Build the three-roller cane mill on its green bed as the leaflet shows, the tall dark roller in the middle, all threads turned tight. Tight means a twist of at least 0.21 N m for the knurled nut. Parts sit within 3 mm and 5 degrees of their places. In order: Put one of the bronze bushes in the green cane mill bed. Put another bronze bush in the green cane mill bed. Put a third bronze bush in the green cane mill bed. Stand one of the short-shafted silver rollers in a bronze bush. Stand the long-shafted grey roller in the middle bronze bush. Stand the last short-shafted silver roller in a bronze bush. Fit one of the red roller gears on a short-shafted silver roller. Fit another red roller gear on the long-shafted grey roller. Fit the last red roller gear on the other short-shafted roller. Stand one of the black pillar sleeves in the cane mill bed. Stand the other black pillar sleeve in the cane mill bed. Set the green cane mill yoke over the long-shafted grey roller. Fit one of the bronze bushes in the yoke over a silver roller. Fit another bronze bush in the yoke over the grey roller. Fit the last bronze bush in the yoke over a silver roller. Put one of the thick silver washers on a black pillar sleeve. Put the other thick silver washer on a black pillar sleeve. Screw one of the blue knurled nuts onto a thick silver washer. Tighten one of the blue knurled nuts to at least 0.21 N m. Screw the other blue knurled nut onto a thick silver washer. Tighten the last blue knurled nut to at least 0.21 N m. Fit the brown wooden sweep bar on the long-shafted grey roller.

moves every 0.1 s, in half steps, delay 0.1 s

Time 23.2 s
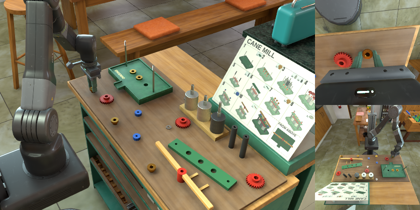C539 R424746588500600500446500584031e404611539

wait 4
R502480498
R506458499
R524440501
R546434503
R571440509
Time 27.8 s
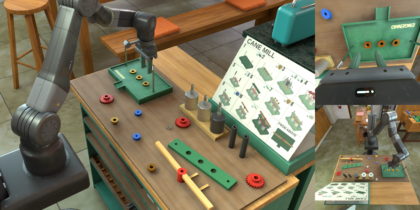C539 R489717596500600500445500584034e433616536

R586446504
R603464498
R606470488
R602476472
R598480455
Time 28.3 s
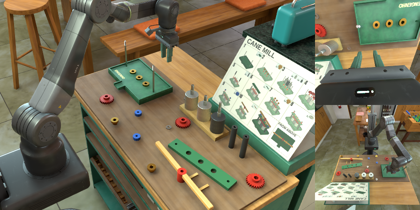C539 R513709594500600500446500584034e446623536

R586484436
R574488420
R558494406
R542500398
R526506398
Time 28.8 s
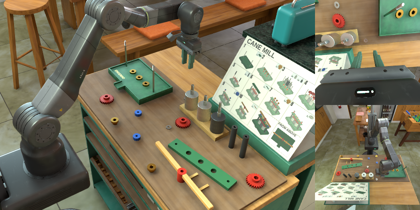C539 R532707573500600500445500584034e455623527

R515512405
R509520427
R504524452
R499516476
R497504492
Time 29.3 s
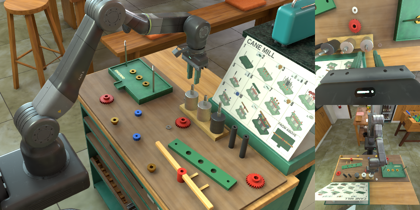C539 R534712556500600500445500584034e456619519

hold
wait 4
R498498502
hold
hold
R498500498
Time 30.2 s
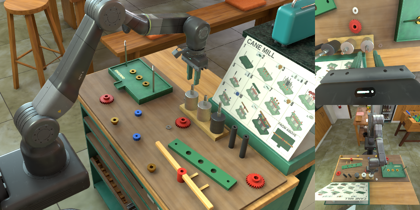C539 R534712556500600500446500584034e456619519

hold
R498504498
R498514498
R498534498
R498560498
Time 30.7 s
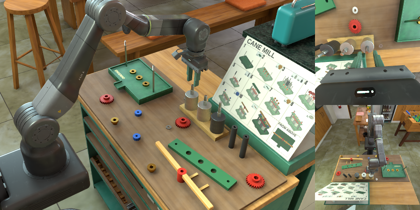C539 R534715556500600500446500584034e457620520

R498566498
R500548498
R498526498
hold
hold
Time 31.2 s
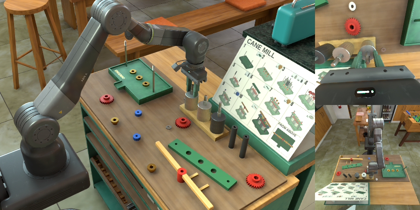C539 R534727556500600500446500584034e460624522

hold
R498498500500500500466
hold
hold
hold
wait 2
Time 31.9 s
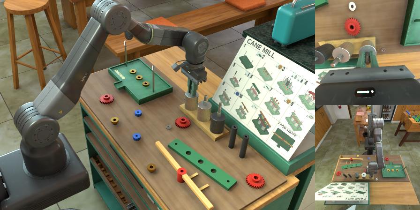C539 R534727556500600500446500584014e460624522

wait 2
R498476500
R498452504
R487428525
R472424551
R457430575502500498500
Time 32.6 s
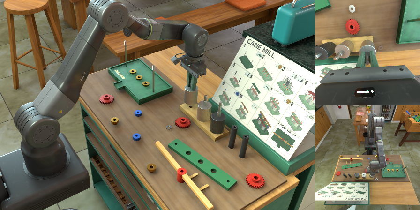C539 R531717561499600500446500584014e456621522

R449446589
R439464591
R435474591
R429478586
R426482584
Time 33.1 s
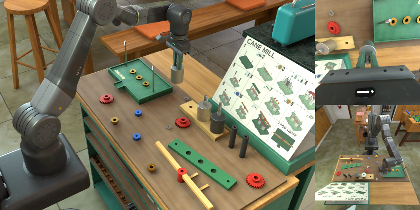C539 R516709586500600500446500584014e446620531

R422486579
R419488575
R415490570
R412494566
R408498562
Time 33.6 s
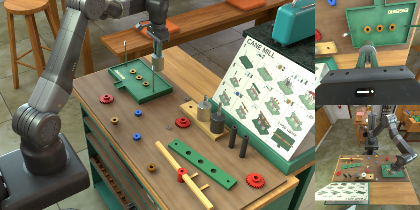C539 R494709606500600500446500584014e435620540

R405502557
R408506549
R414512542
R434518528
R458520517
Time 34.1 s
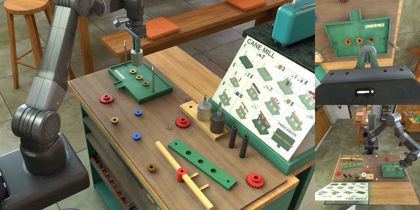C539 R471714620500600500446500584014e425621546

R481508506
hold
hold
hold
hold
hold
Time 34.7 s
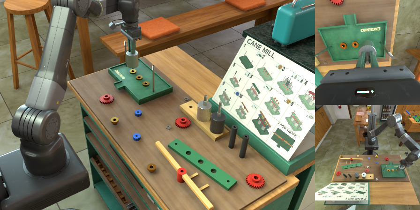C539 R468716621500600500446500584014e424622547

hold
R501490494
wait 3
R498500498
R498510498
R498514496
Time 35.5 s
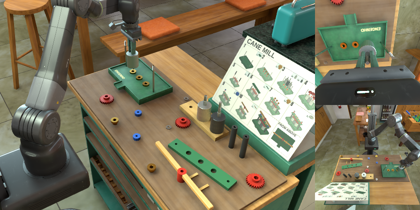C539 R468718621500600500446500584014e424622548

R498508496
R498508496
R500510498
R500508498
R500502496
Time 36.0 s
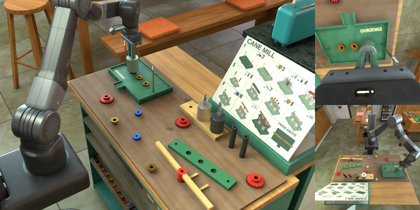C539 R468723621500600500446500584014e425624549

R498494496
hold
hold
R498500498500500500514
hold
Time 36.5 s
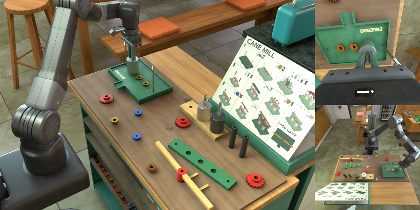C539 R468724621500600500446500584014e425624549

hold
hold
hold
R500500496
hold
hold
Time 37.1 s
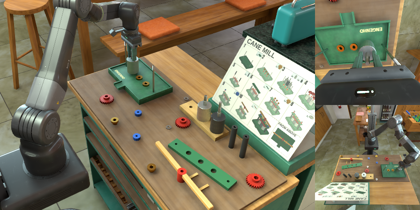C539 R468724621500600500446500584028e425624550

hold
R498476498
R498450498
R500422496
R505410491500500500506
R528422465
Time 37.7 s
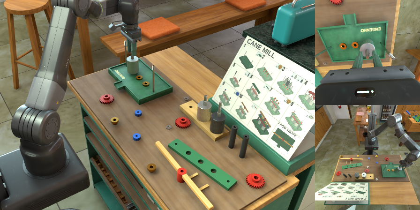C539 R469713620500600500446500584028e423620545

R554446436
R570466420
R572476416
R572482416
R573486414
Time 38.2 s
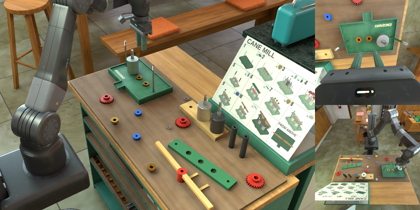C539 R484701603500600500446500584034e430613533

R573488414
R573490414
R573492414
R573494414
R572494416
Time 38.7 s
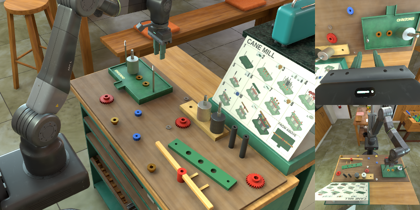C539 R506699578500600500446500584034e438610523

R574496416
R575496414
R573498414
R572500416
R572502416
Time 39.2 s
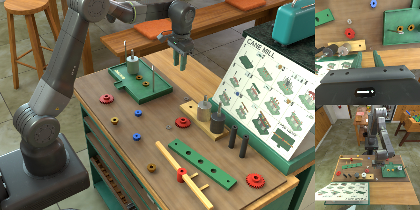C539 R524699558500600500446500584034e448611515

R572504416
R572504416
R572506416
R572510416
R568512419
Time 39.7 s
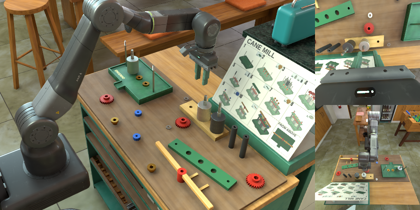C539 R544700536500600500446500584034e460617508

R561516427
R547522445
R533524464
R514516482
hold
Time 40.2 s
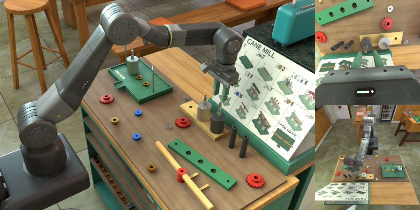C539 R558706520500600500446500584034e469623504

hold
hold
hold
hold
R498498502
R496498503
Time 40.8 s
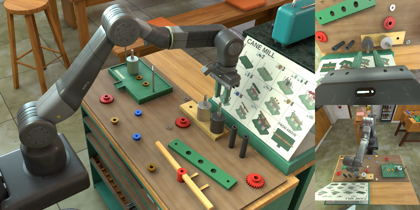C539 R558706520500600500446500584034e469623504

hold
hold
hold
R498508500
R498520498
R500540498
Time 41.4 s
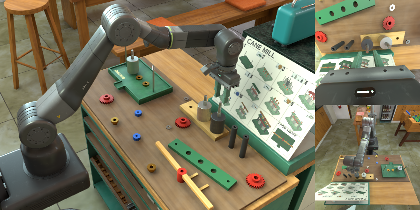C539 R557708521500600500446500584034e470623504

R500556500
R498568500
R496566500
R496550500
R498532500
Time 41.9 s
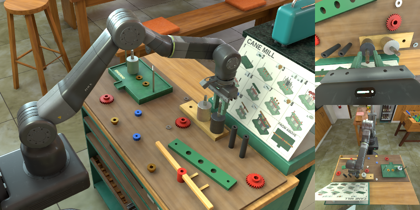C539 R557723520500600500446500584034e474628506

R498516500
hold
hold
R498498500500500500466
hold
hold
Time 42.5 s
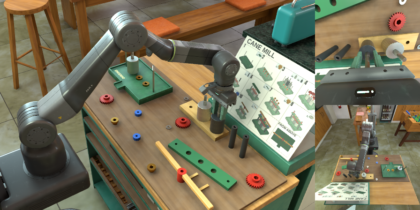C539 R558727520500600500446500584034e475629506

hold
hold
hold
hold
hold
R498476500
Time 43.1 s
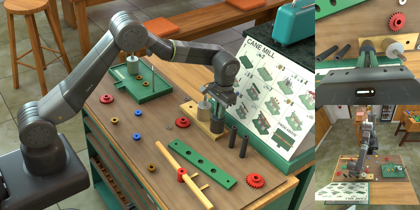C539 R558727520500600500446500584014e475629506

R498450500
R498414500
R492388499
R472394501
R443414503
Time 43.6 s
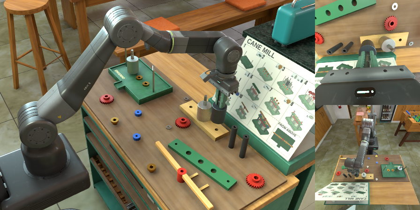C539 R556708520500600500446500584014e468622504

R415446506
R396466508
R388478513
R389482517
R390486525
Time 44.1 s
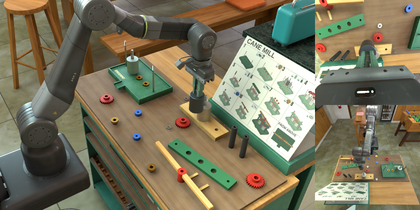C539 R529701523500600500446500584014e447606501

R394488532
R395488540
R398492546
R405494555
R410496564
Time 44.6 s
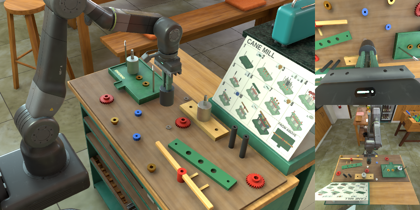C539 R502701534500600500446500584014e428598499

R419496575
R426498582
R437500589
R444504594
R456504599
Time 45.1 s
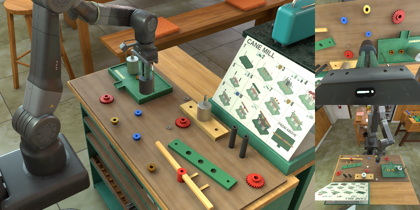C539 R484703557500600500446500584014e422598506

R464504602
R473506606
R479508606
R487510607
R493512606
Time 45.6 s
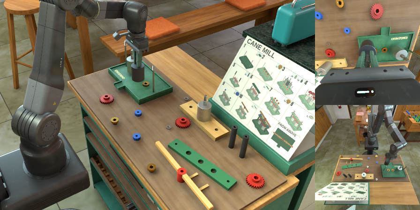C539 R476708585500600500446500584014e423605523

R500516601
R503520591
R504522569
R503522545
R504510519
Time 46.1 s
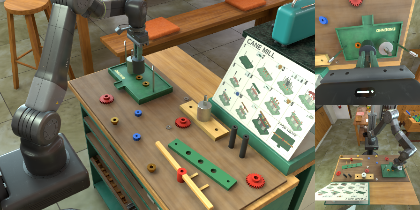C539 R476715607500600500446500584014e427616539

hold
hold
hold
hold
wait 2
R501490494
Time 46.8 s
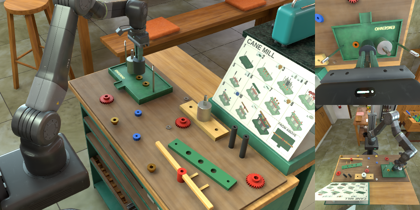C539 R477716608500600500446500584014e428617540

hold
hold
R500488498
hold
R498496500
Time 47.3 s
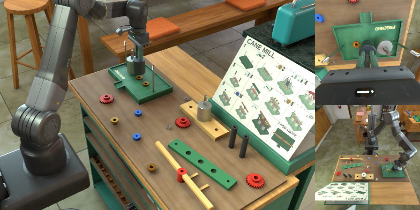C539 R477716607500600500446500584014e428617540

R496506502
R496512502
R498510500
R500508498
R498510496
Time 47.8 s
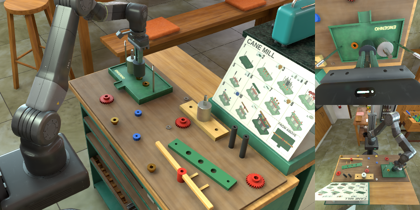C539 R477721608500600500446500584014e428619542

R498510496
R498504498
R500498498
hold
hold
R500500496500500498514
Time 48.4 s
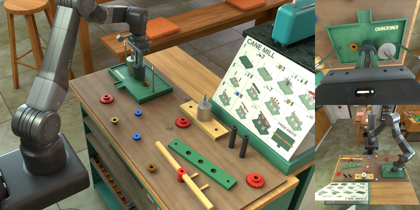C539 R477724608500600500446500584014e429620543

hold
hold
R500500498500500500500
hold
hold
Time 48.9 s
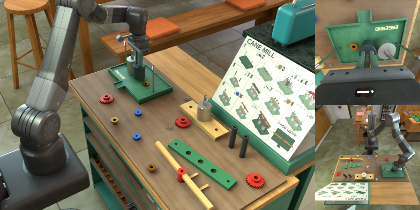C539 R477724608500600500446500584014e429620543

hold
hold
R498498496
hold
hold
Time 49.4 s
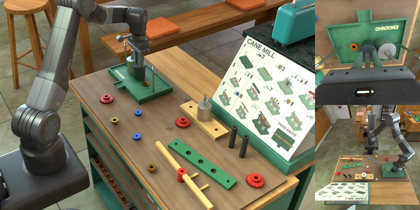C539 R477725608500600500446500584028e429620543

hold
R498476498
R498452498
R498428498
R500412496
R503402492
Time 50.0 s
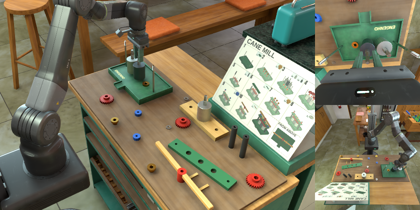C539 R477714608500600500446500584028e427616539

R512400485500500500506
R532416466
R553438444
R569460430
R573472424
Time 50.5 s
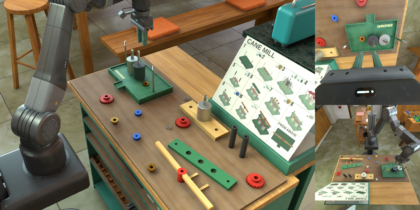C539 R485692600500600500446500584034e429610529

R574480422
R572486422
R574494422
R574498420
R574502420
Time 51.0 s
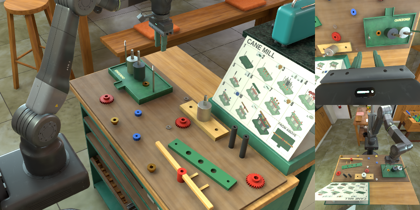C539 R505689580500600500446500584034e437609521

R574504422
R573508424
R573514424
R571520424
R571524424
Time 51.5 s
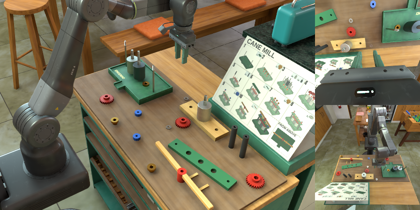C539 R525692559500600500446500584034e447611515

R569532428
R567542431
R555554440
R544560451
R528556469
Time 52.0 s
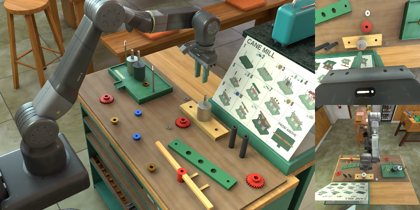C539 R544705540500600500446500584034e460618512

R512546485
R502526496
R498508498
hold
hold
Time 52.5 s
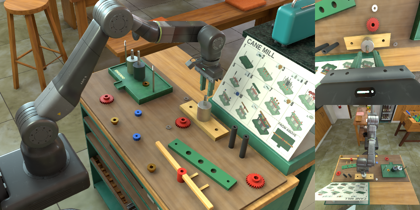C539 R546712538500600500446500584034e463620512

hold
hold
R498500502
hold
R498498502
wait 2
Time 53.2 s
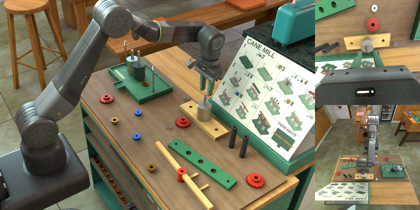C539 R546712539500600500446500584034e463620512

hold
R498510498
R498524498
R500548498
R498566498
R498560498
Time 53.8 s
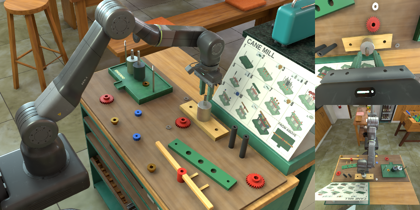C539 R546721538500600500446500584034e465623513

R498536500
R498514500
hold
hold
R498498500500500500466
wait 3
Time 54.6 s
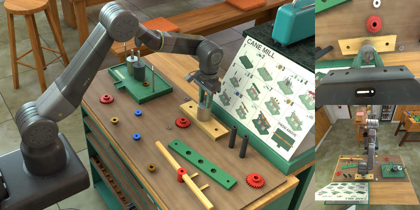C539 R546727538500600500446500584034e467625514

hold
hold
hold
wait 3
R498478500
R496454500
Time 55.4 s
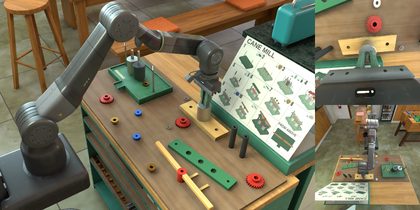C539 R546727538500600500446500584014e467625514

R496420503
R491390507
R482382516
R471386525
R462396536
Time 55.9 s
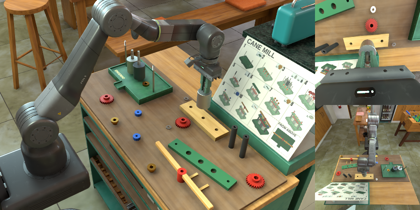C539 R543705541500600500446500584014e458617512

R453404543
R446412550
R439420553
R435428559
R430438564
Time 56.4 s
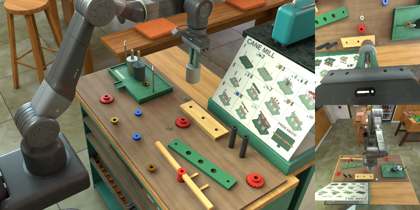C539 R530684553500600500446500584014e446610513

R425446568
R423454567
R423464569
R421474569
R421488571
